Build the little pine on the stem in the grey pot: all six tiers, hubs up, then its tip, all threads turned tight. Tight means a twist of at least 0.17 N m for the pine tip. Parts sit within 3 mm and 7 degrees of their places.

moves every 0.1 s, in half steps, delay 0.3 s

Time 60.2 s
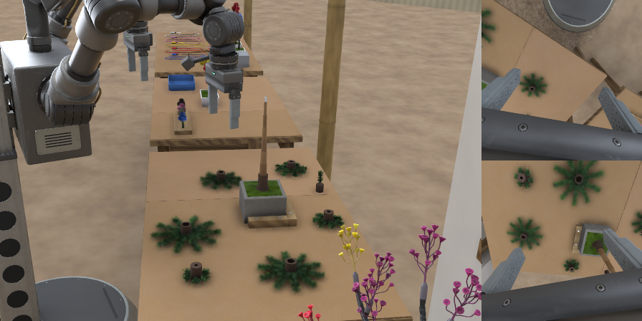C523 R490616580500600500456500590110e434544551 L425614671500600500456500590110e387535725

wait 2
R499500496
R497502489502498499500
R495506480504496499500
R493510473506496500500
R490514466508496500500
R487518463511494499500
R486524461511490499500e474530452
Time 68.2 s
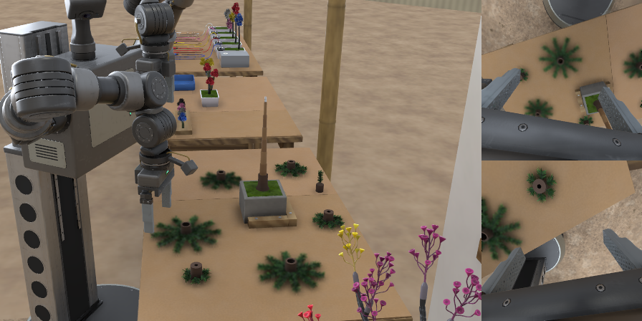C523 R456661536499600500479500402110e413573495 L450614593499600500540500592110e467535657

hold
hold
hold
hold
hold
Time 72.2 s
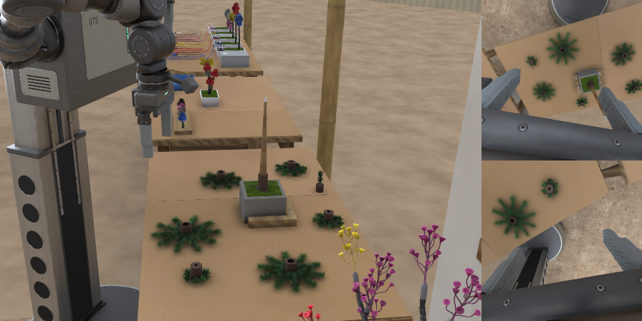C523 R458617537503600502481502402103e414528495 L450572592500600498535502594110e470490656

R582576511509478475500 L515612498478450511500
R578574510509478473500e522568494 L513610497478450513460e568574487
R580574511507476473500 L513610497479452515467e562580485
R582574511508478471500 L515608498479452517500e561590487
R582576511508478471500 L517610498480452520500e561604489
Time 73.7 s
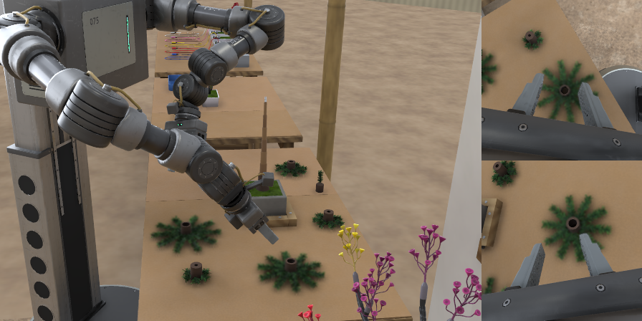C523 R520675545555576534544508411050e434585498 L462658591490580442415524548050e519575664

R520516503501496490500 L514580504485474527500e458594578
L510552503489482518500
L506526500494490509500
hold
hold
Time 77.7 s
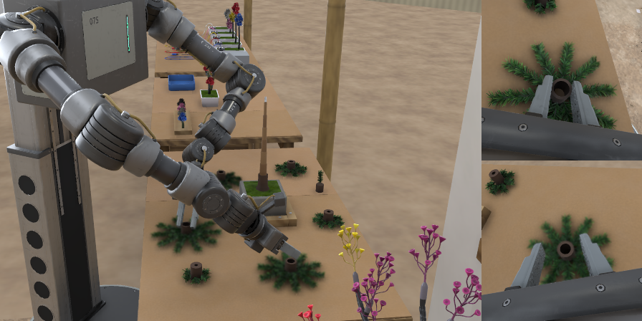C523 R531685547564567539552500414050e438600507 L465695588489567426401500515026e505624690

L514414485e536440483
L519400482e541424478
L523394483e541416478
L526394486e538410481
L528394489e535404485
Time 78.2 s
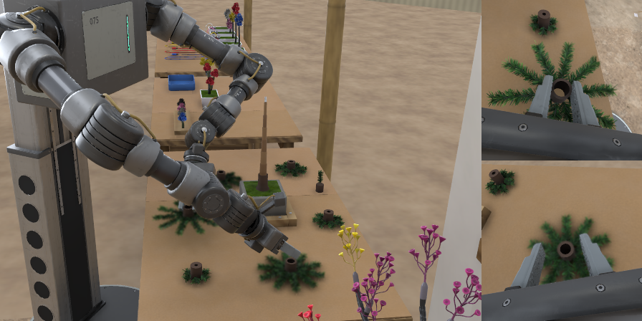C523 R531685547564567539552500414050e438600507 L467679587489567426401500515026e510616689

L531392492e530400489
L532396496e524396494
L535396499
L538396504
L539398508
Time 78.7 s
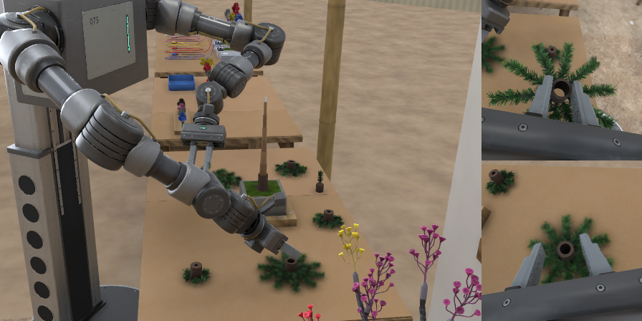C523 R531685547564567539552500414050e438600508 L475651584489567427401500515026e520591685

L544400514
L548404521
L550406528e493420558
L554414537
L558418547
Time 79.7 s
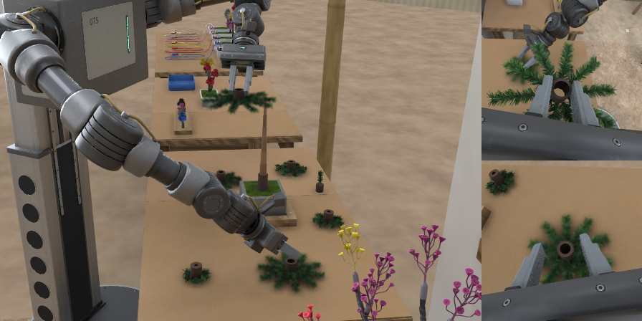C523 R531685547564567539552500414050e438600507 L501603599489567427401500515026e520550709

L551518580e473520571
L538528560e480524551
L521530537e488520528
L508520517e494510513
hold
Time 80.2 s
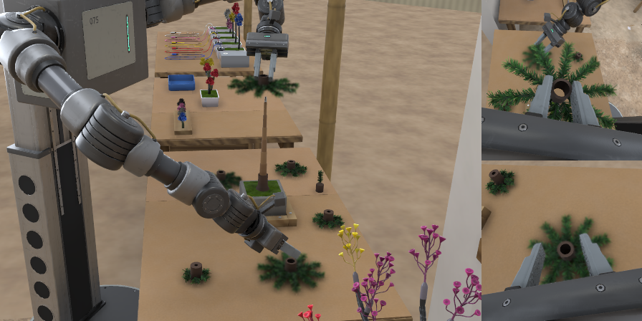C523 R531685547564567539552500414050e438600508 L516601620489567426401500515026e512551731

hold
L500500500
R500502500 L501500498
R505512503 L498506493
R511524507 L495514488
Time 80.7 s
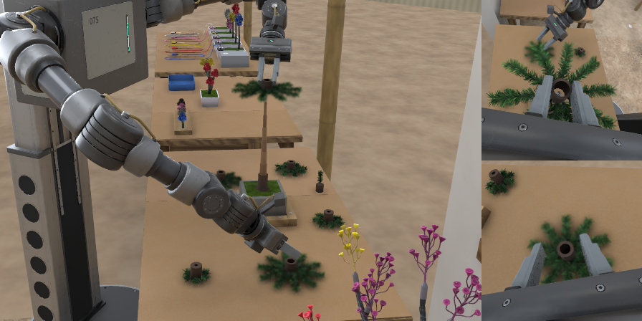C523 R531685547564567539552500414050e438600508 L518605623489567427401500515026e510554736

R513536506 L496528491
R511542505 L499546496
R505534503 L500570500
R501522502498500499460 L499588502
R500512500498500499460 L499600502
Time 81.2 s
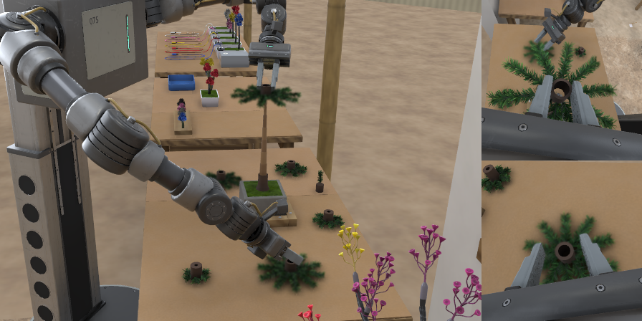C523 R534691548564567539552501415050e440604511 L517609621489567427401500515026e512556734

R500506500500500500460 L500604500e507552489
R500500500500500500468 L500606500e506554487
R500500500 L499604502e503556488
L499598502e501554488
L499588502e502548486
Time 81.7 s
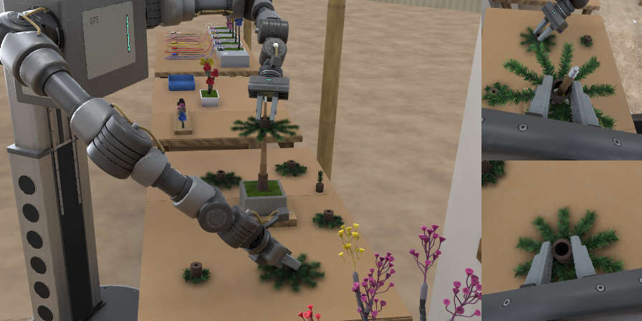C523 R534695548564567539552500415026e441608515 L518634621489567427401500515026e513568732

L500574500
L500562500
L500548500500500500500
L500538500
L500520500
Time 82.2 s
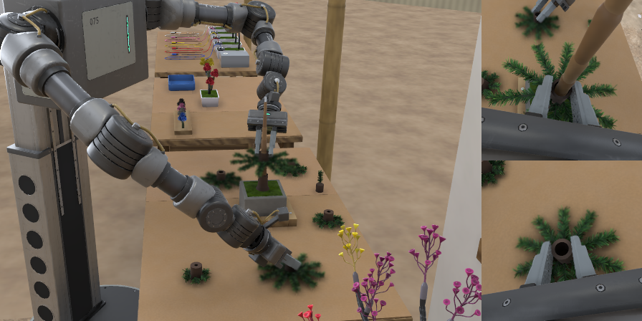C523 R534695548564567539552500415026e441608515 L517658622489567427401500515026e514582728

hold
hold
L500500500500500500524
hold
hold
hold
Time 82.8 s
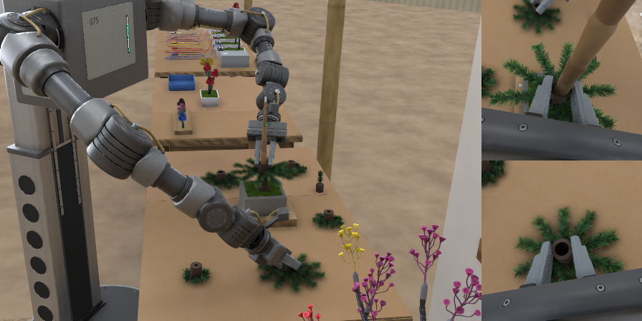C523 R534695548564567539552500415026e441608515 L517664622489567427401500515026e514587727

R500496500 L499498502
R500476500 L502486515
R498452501 L504470532
R491428510 L504464540
R483412518e491430456 L501468544
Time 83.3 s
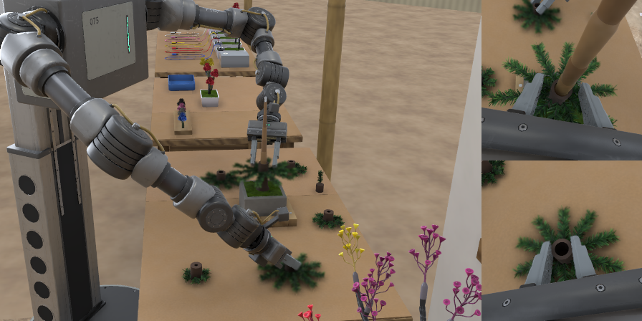C523 R534695548564567539552500415026e441608515 L518664622489567427401500515050e514587727

R481398524 L489478551
R478396527 L476490560
R479394534 L461506575
R480394538 L451516584
R480398542 L446524585
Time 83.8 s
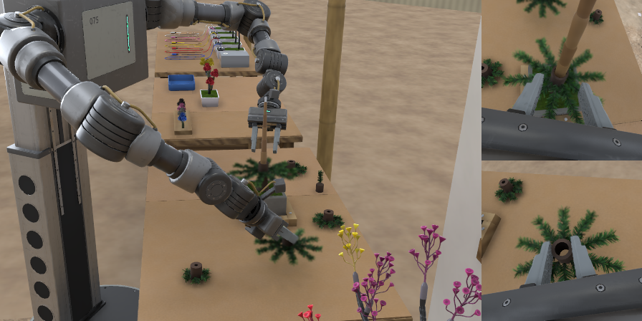C523 R531676551564567538552499414026e439593505 L517657632489567426401500515050e510581737

R480398544 L447532583
R482400545e503428497 L448540579e451498553
R483402549 L446548577
R484404554 L447556573
R483406557 L451560568
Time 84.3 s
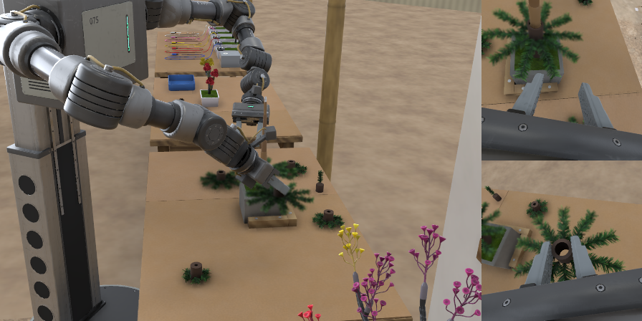C523 R525649561564567538552500414026e436576499 L505661653489567426401500515050e496581755

R483408562 L452564562
R486414567e522426533 L459564553
R489418574e529426545 L467554539
R489422580 L479538523
R492430585 L491520512
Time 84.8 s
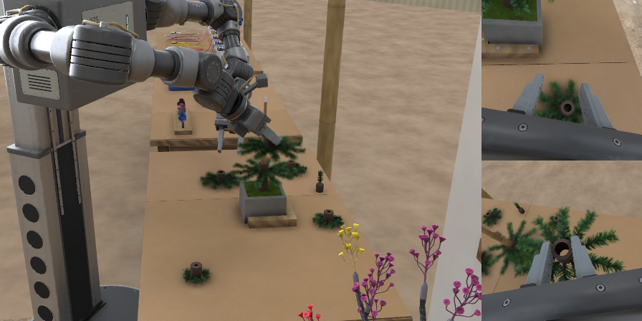C523 R521623575564567538552500414026e439558502 L491676672489567426401500515050e486583764

R494440592
R496454598
R501468606
R507490605e545474595
R509510598 L500500500
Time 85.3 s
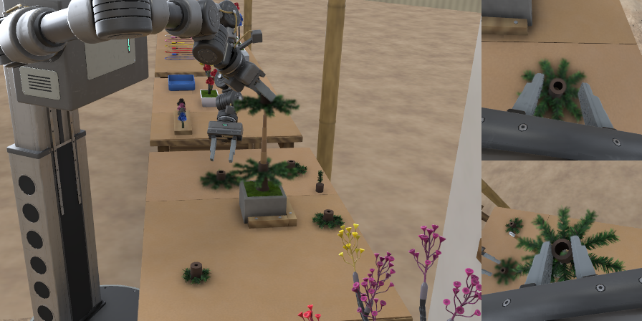C523 R518604597564567539552500415026e448540516 L486685678489567426401500515050e485586765

R508522570
R505526543
R502518515
hold
hold
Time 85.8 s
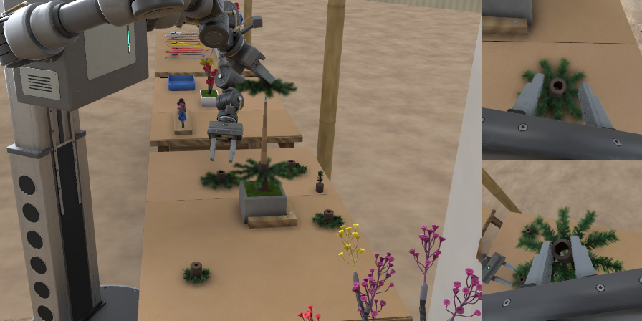C523 R519602623564567538552500415026e458536539 L486685678489567426401500515050e484586765

hold
R499506502 L500512492
R499514502 L500526484
R500526500 L499538481
R501540498 L498542483
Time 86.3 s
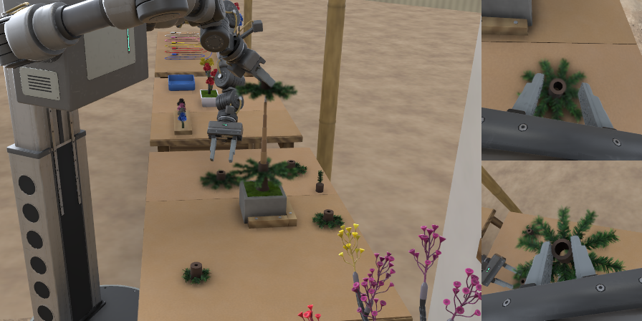C523 R520604624564567539552500415026e460538541 L486685678489567426401500515050e484586765

R498562499 L499536489
R498578499 L499526496500500500460
R500586500e515564500 L500512500500500500460
R500590500 L500504500500500500460
R498590499 L500500500500500500468
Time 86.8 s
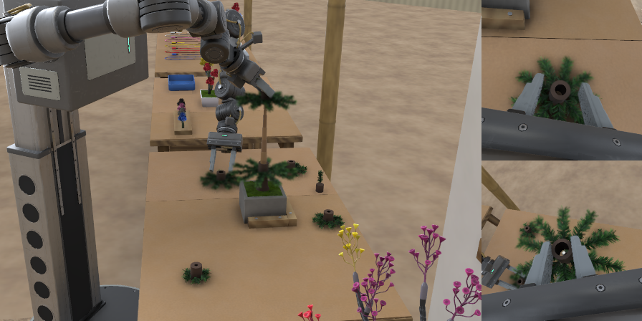C523 R519614625564567539552500415026e462545541 L486694674489567426401500515050e489593759

R498590499
R498580499
R498568499
R498560499e500542506
R500554500
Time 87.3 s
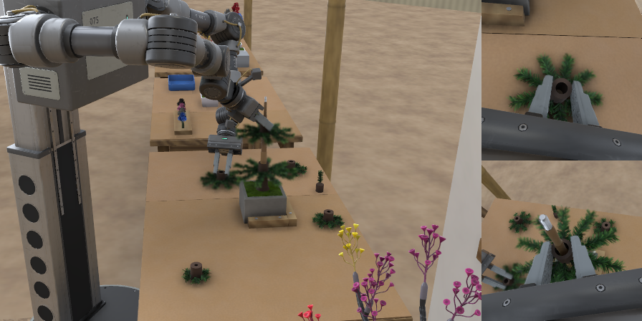C523 R520637625564567539552500415026e465564541 L486695674489567426401500515026e489594758

R498544499
R500530500
R500516500
hold
hold
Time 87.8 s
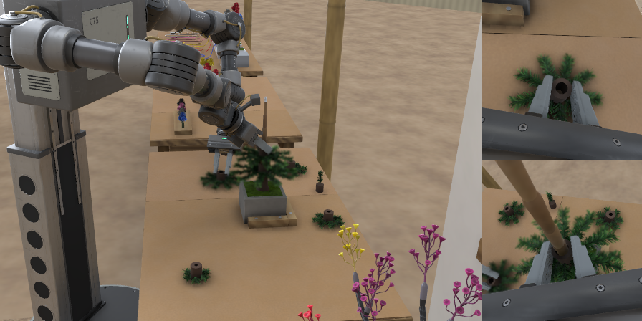C523 R519653625564567539552500415026e465576541 L486695674488567426401500515026e489594758

R500500500499500502524
hold
hold
hold
hold
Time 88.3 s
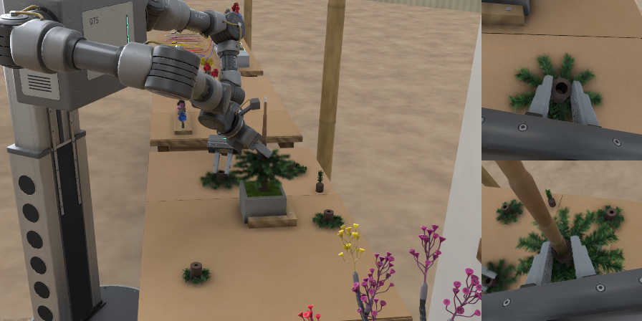C523 R519655625564567539552500415026e465577542 L486695674488567426401500515026e489594758

hold
R491492495 L500486500
R477476486 L500462500e496472514
R464464478 L502432499e489450526
R464464474 L507408498
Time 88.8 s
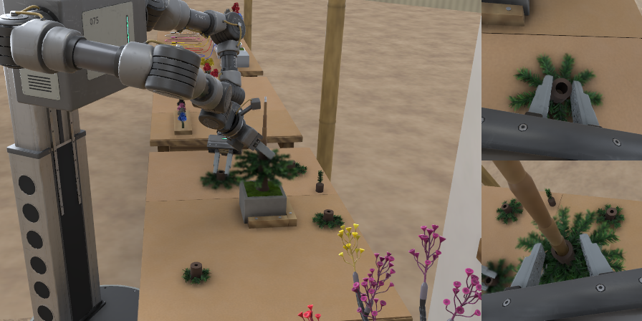C523 R519655625563567538552500415050e465577542 L486695674488567426401500515026e489594758

R462478463 L513392497
R459496444 L519390497
R456512424 L527388493500500500500
R451522410e447518411 L528390489
R449528404e436524406 L531392485
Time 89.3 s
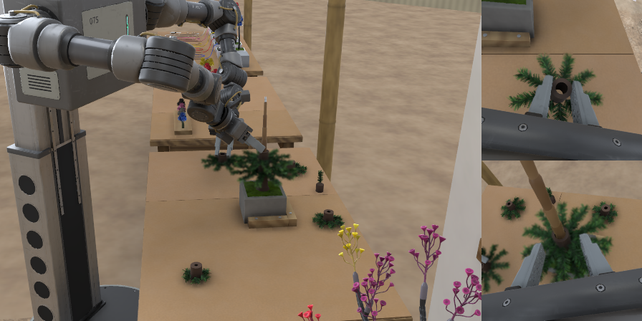C523 R511648619563567538552500415050e463571534 L488677674489567427401500515026e484582766

R451532404e426532406 L532392482
R454536407e418538412 L535394478
R454538409e411538416 L536396474
R454542407e397550421 L535398468
R456544408 L536402460
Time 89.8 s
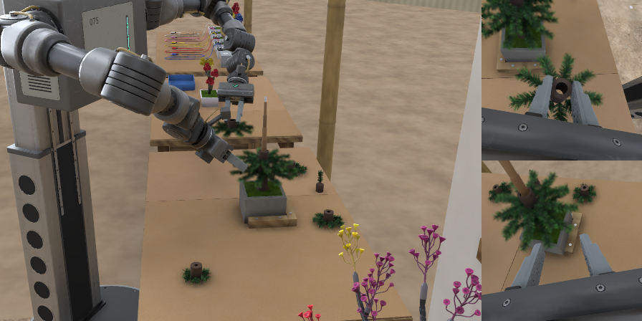C523 R499654596563567538552500414050e448576511 L496647671489567427401500515026e476573772

R456546408 L538404452
R458550410 L540408444
R459552413e399536461 L538416436
R461554413e405532468 L537424425e565462441
R461556413e421520477 L531436413
